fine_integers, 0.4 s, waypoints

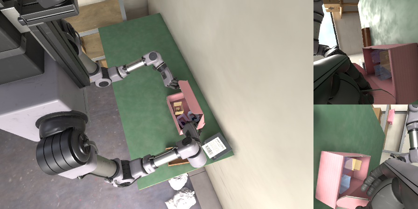R 517 -156 175, 75 33 -57, -47 88 -12, 29, tips 15 25 125, 22 69 126, 5 69 125, -11 40 66, -27 38 59. L 523 136 161, 78 -31 -55, 41 91 7, 0, tips 15 -38 124, 21 -50 126, 5 -51 125, -12 -43 55, -28 -40 51. Base. Camera 255 -382 1057, 10 43 -90, 96 -29 -3
51711,-15628,17530,-5944,20958,1533,2889,1528,2502,12451,2246,6926,12550,500,6856,12519,-1128,3984,6609,-2706,3765,5918,52335,13560,16119,4948,20960,-1745,0,1507,-3793,12402,2066,-5022,12557,500,-5130,12522,-1176,-4261,5535,-2781,-4045,5066,0,0,0

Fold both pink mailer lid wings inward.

53178,-14854,16332,-5936,20965,1520,2909,1491,2459,12422,2218,6878,12579,500,6893,12498,-1150,3996,6572,-2736,3772,5907,52370,13558,16145,4946,20950,-1750,0,1607,-5593,11702,1967,-3780,12010,500,-4355,12108,-1165,-4266,5527,-2750,-4012,5087,-2,-8,0
